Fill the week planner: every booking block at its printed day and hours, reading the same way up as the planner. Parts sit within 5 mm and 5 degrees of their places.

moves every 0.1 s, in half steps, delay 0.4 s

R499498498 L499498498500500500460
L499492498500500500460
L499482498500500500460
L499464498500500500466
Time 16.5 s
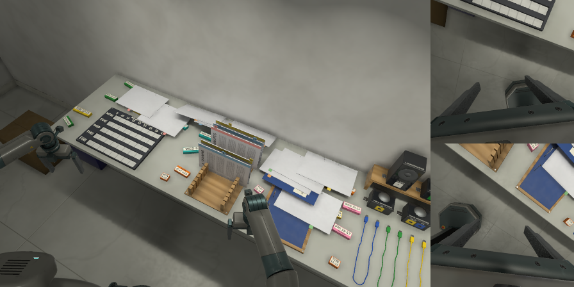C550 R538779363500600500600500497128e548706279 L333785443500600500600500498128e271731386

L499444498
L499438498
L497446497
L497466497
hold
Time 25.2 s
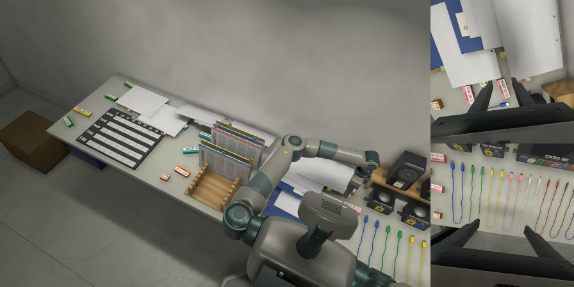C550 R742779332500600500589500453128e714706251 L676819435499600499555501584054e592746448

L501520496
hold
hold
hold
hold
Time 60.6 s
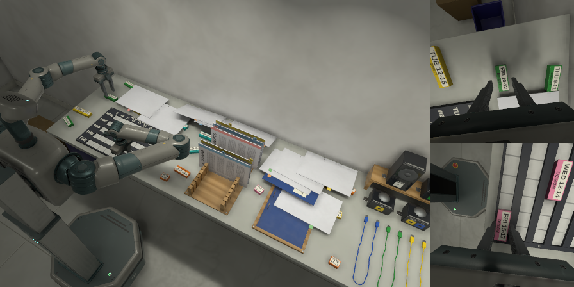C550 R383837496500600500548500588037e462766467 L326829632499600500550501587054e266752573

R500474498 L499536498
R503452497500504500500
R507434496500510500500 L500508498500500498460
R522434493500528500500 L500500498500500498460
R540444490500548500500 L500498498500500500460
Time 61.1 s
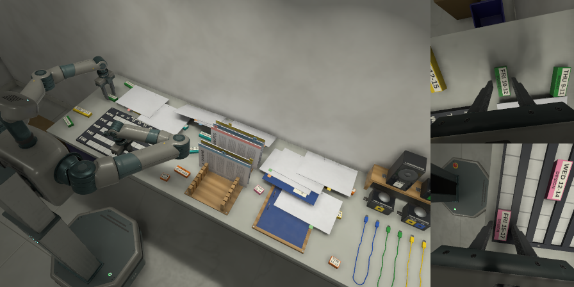C550 R383836496500600500548500588054e462766467 L326838632499600499550501587054e267756573

R559464486500570500500
R570480483500584500500
R577492483500594500500 L501496496502500500465
R579498483500598500500
R579500481500598500500e537494411 L499486498
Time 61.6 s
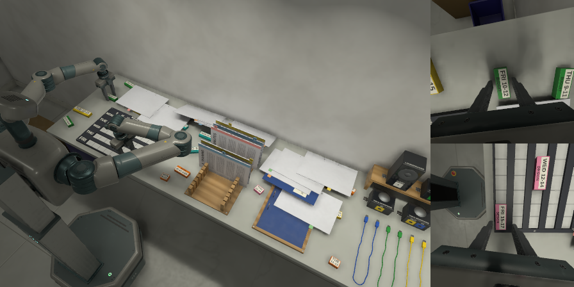C550 R387824495500600500563500577054e465758465 L326840633500600499550500587042e267758572

R579500481500598500500 L499474498
R579498483500598500500 L499448496
R579498483500598500500 L499428489
R581498484500598500500 L500420467e473456501
R579498481500598500500 L502428436e457458499
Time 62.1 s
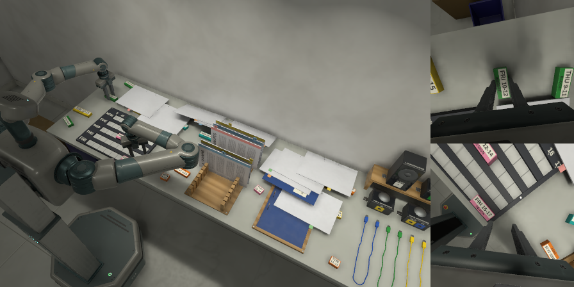C550 R405823492500600500599500511054e475757444 L326838633499600500550500587035e266757572

R579498481500598498500 L504450404498498500500
R579500481500596498500 L502474379
R579500483500596500500 L504490365
R580498486500598500500 L505498359
R579498483500598500500 L506500357
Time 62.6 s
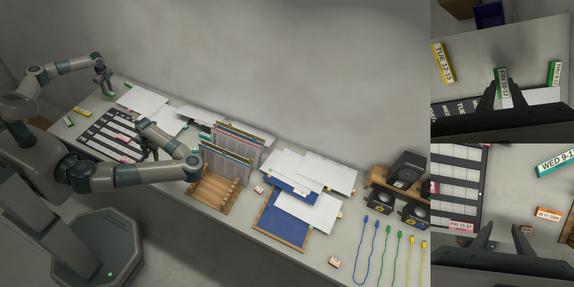C550 R423823489499600500581501442054e480755426 L327824624500600501549499587035e258749573

R579498483498598500500 L504500355
R579498483499598498500 L504500355e478498496
R579498483500596498500e502488453 L504500355498498500500
R577502483500592498500 L504500356
R570504485500586498500 L506498357
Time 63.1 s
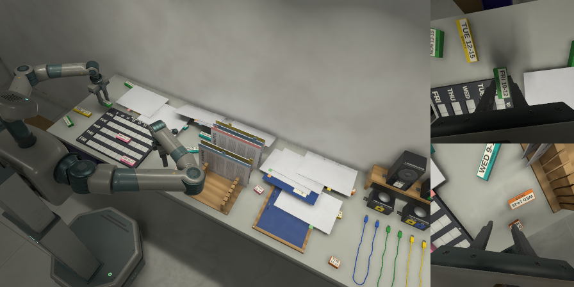C550 R440823486499600500522500402054e482755411 L328823595500600501549499587035e247749571

R555514487500570500500 L506498357
R540524490500552500500 L506500357
R524528496500530498500 L506500357
R509528496500514498500 L506500357498498501500
R502518499 L506500357
